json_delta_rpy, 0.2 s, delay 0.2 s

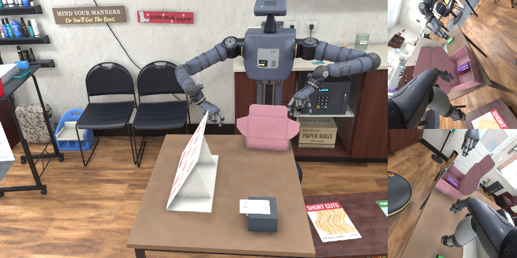R 519 -244 915, 1 0 -100, 5 100 0, 66, tips 15 6 125, 24 87 125, 7 88 126, -9 40 66, -21 39 60. L 434 200 972, 24 9 -97, -36 93 0, 87, tips 15 5 125, 23 -97 126, 6 -97 125, -10 -40 66, -21 -39 60. Base. Camera 2126 163 1828, -83 -27 -49, -27 96 -6

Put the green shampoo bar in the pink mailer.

{"right": {"position": {"x": 25.6, "y": -31.7, "z": -14.9}, "rotation": {"roll": 0.4, "pitch": 0.1, "yaw": -0.7}}}
